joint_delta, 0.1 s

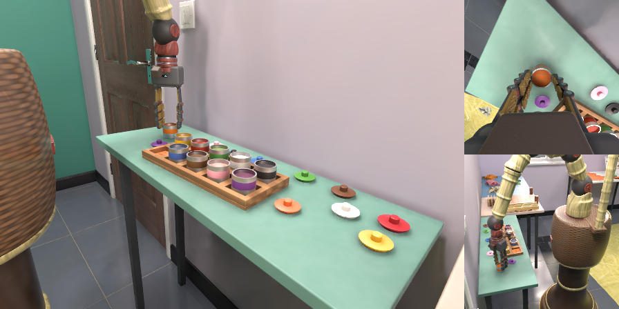R joints -19 29 41 86 0 24 -27, 543 182 53, 0 0 -100, 72 -69 0, 49. Torso joints 330. Camera 184 -646 275, 56 75 -35, 81 -59 4

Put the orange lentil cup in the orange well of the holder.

R502480497513500510498496
